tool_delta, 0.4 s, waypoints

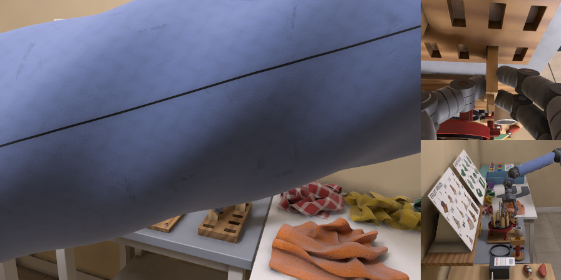R 26 320 659, -60 79 15, -30 -4 -95, 7, tips 0 -15 176, 15 15 177, -15 13 178. Base. Camera 395, 1 24 97, 100 -3 0

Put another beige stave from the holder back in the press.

R477502482500500500493t500513494i500489496m500489495 B500500500
